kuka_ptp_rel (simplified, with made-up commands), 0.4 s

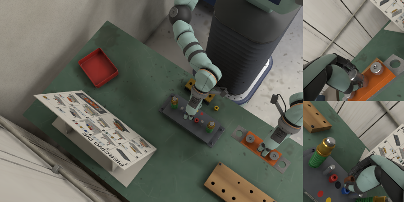R joints 72 8 -49 66 51 -97 89, 607 62 83, 1 0 -100, 100 0 1, 12, tips 13 25 104, 17 50 105, 3 50 105. L joints 53 38 5 95 75 -124 55, 604 332 243, 8 0 -100, -100 0 -8, 16, tips 12 -25 104, 19 -55 105, 3 -51 105. Torso joints 244. Base. Camera 957 218 1303, -23 -25 -94, -60 79 -6

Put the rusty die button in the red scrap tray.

R: PTP_REL {A1 2.90, A2 4.13, A3 4.15, A4 -2.44, A5 3.35, A6 1.25, A7 -7.02}
R: GRIP(0.0)
L: PTP_REL {A1 0.06, A2 -0.04, A3 -0.06, A4 -0.06, A5 -0.06, A6 0.02, A7 0.00}
L: GRIP(0.5)
